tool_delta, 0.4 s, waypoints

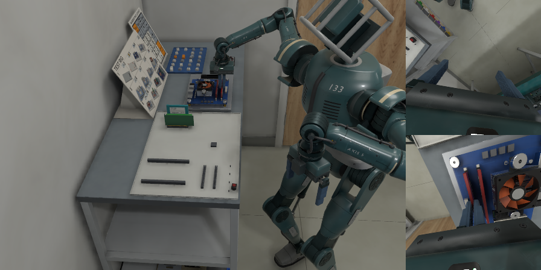R 52 989 1654, 0 100 1, -100 0 9, 5. L 250 801 775, 0 100 0, 50 0 -87, 110. Base. Camera 1916, -3 62 79, 100 4 0

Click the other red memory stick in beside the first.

R500500506500501500495 B500500500
